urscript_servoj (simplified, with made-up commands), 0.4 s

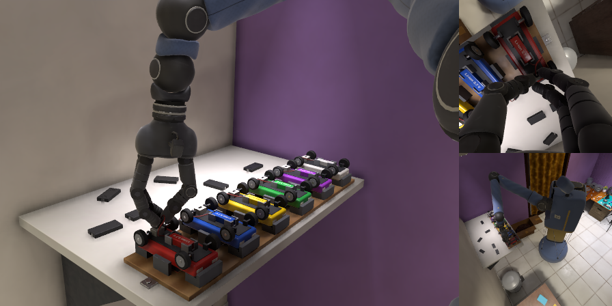R joints 12 115 -24 131 -58 12 112, 456 -565 893, 8 11 -99, 96 27 11, 0, tips 0 -11 176, 15 14 179, -15 3 175. Torso joints 589. Base. Camera 356 109 1231, -4 -95 -31, -100 3 3
servoj([0.2019, 1.9994, -0.4230, 2.2939, -1.0150, 0.2158, 1.9484])
rq_move(255)
set_thumb([0.000, -0.011, 0.176])
set_index([0.015, 0.014, 0.179])
set_middle([-0.015, 0.003, 0.175])
set_torso([0.589])
set_base([0.000, 0.000, 0.0000])

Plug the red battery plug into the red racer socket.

servoj([0.1880, 1.9844, -0.4220, 2.2872, -1.0149, 0.2001, 1.9439])
set_thumb([0.000, 0.007, 0.168])
set_index([0.015, -0.006, 0.170])
set_middle([-0.015, -0.004, 0.172])
set_base([0.000, 0.000, 0.0001])
